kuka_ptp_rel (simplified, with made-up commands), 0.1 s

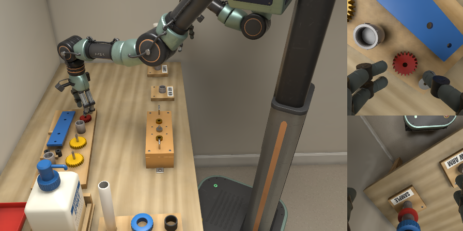R joints -1 -7 115 -8 -114 -93, 395 -212 188, 0 0 -100, 0 100 0, 126, tips 0 -75 146, 12 74 147, -12 74 147. L joints 31 5 52 4 -83 156, 570 283 79, 0 0 -100, 93 -36 0, 46, tips 0 32 145, 12 -31 147, -12 -31 146. Torso joints 872. Base. Camera -159 991 751, 36 -72 -59, -89 -46 1

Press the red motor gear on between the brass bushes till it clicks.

R: PTP_REL {A1 -0.02, A2 -0.04, A3 0.03, A4 -0.05, A5 0.00, A6 -0.03}
L: PTP_REL {A1 0.85, A2 -0.08, A3 -3.36, A4 -0.07, A5 2.51, A6 -0.14}
L: GRIP(46.1)
